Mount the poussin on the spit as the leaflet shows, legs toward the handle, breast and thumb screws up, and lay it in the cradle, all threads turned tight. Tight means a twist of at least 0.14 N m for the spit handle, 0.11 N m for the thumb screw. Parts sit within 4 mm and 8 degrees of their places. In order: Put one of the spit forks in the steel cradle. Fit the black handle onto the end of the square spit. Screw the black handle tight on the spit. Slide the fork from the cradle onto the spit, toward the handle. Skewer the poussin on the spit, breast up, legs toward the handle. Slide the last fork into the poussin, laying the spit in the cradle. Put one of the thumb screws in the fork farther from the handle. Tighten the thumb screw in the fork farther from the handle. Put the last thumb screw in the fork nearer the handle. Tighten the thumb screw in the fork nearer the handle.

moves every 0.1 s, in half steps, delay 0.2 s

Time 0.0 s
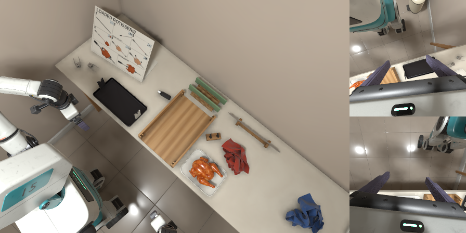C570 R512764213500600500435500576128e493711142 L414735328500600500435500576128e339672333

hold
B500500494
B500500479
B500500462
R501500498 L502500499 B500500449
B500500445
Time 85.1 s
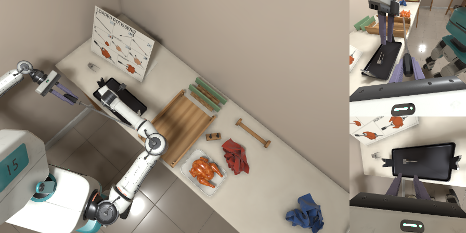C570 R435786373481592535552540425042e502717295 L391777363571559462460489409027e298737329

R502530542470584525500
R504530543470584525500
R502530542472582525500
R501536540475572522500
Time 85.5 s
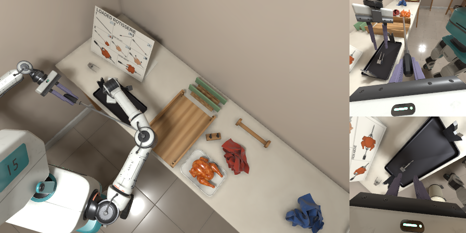C570 R436793382482595525489523403042e491722302 L391777363571559462460489409027e298737329

R498544537480560517500
R493544525488536511500 L500498500
R494536513497512503500
R496520505
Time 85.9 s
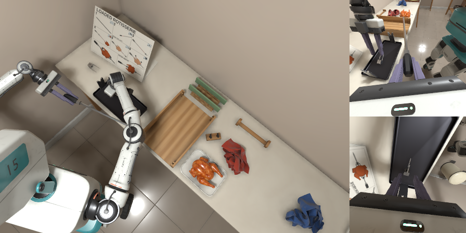C570 R436802390477596517441500419042e477730308 L391777363571559462460489409027e298737329

R499506502
hold
hold
hold
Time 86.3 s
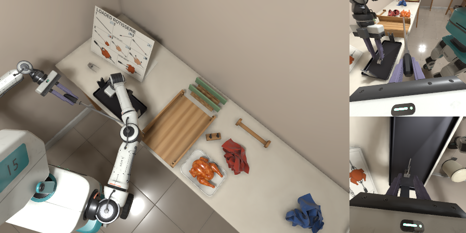C570 R435806391477596517439500421042e474733309 L391777363571559462460489409027e298737329

R501510502500504500500
R501520504500506500500
R496528505502508501500
R496532505502508501500
R496534505
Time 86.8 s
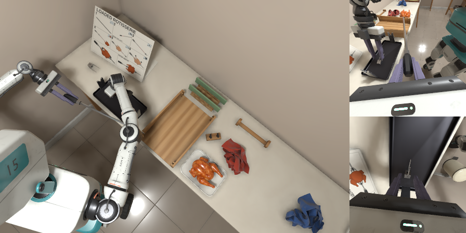C570 R435808392477596518437500422042e473734309 L391777363571559462460489409027e298737329

R494530507
R494524507
R494518505
R498510501
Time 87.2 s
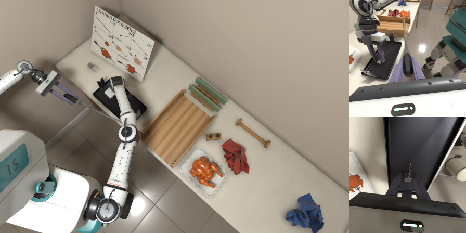C570 R434815393478596519435500424042e470738309 L391777363571559462460489409027e298737329

hold
hold
R500500500501502498460
R500500500501500498460
